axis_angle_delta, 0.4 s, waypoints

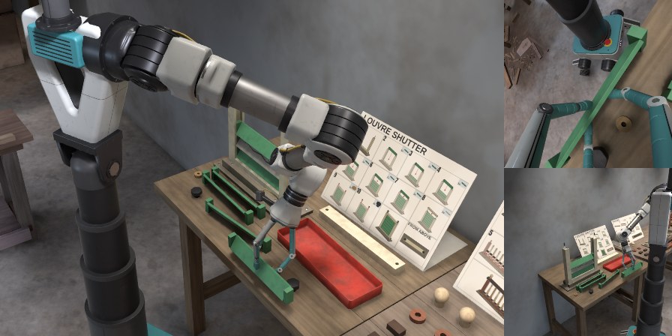R 196 -345 57, -44 25 -86, 80 -33 -51, 38, tips 0 3 199, 32 19 199, -30 18 199. Base. Camera -870 -965 1206, 71 42 -56, 52 -86 0

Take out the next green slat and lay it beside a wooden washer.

position: -0.1 -0.1 -2.6; rotation: -0.63 -0.78 0.00 0.3; gripper: 3.9; thumb: 0.0 0.6 -0.3; index: -0.1 -0.5 -0.1; middle: -0.1 -0.5 0.0
base: 0.0 0.0 0.0
